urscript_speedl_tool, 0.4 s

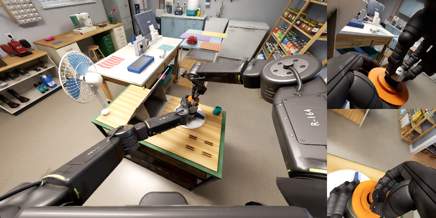R 193 457 508, -14 98 -11, 75 17 63, 19, tips 12 23 104, 19 55 105, 5 55 105, -9 36 47, -18 35 42. L 190 498 508, 81 36 47, 51 0 -86, 69, tips 13 2 105, 18 -79 105, 4 -81 105, -11 -78 102, -23 -76 91. Base. Head 0 49. Camera 669, 0 75 66, 100 0 0

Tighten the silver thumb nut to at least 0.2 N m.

speedl(in_tool([-0.001, 0.000, 0.000, 0.00, 0.01, 0.03]), a=5) # right
rq_move(244) # right
set_thumb([0.000, -0.002, 0.003]) # right
set_index([0.000, 0.000, 0.000]) # right
set_middle([0.001, 0.003, 0.000]) # right
set_ring([0.000, 0.000, 0.000]) # right
set_little([0.000, 0.000, 0.000]) # right
speedl(in_tool([0.000, 0.000, 0.000, 0.00, 0.00, 0.00]), a=5) # left
rq_move(37) # left
set_thumb([0.000, 0.000, 0.000]) # left
set_index([0.000, 0.000, 0.000]) # left
set_middle([0.000, 0.000, 0.000]) # left
set_ring([0.000, 0.000, 0.000]) # left
set_little([0.000, 0.000, 0.000]) # left
set_base([0.000, 0.000, 0.000])
set_head([0.00, 0.00])
